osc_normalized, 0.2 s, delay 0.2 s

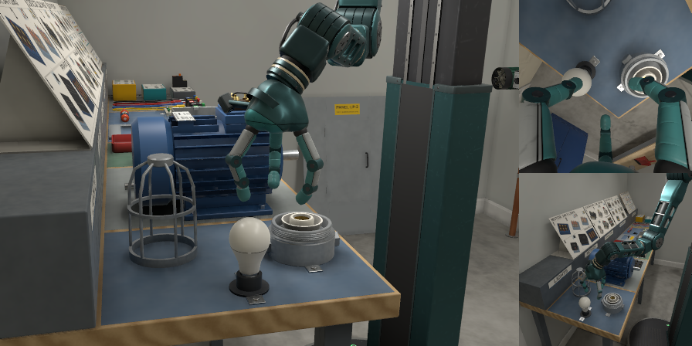R 434 290 140, 3 0 -100, -100 -6 -3, 79, tips 0 -48 152, 41 24 152, -41 24 152. Base. Camera 786 1007 387, -40 -88 -27, -91 41 2

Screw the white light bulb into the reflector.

[0.095, 0.061, -0.006, 0.002, 0.012, 0.018, -0.06, 0.000, 0.000, 0.000, 0.000, 0.000, 0.000, 0.000, 0.000, 0.000, 0.000, 0.000, 0.000]
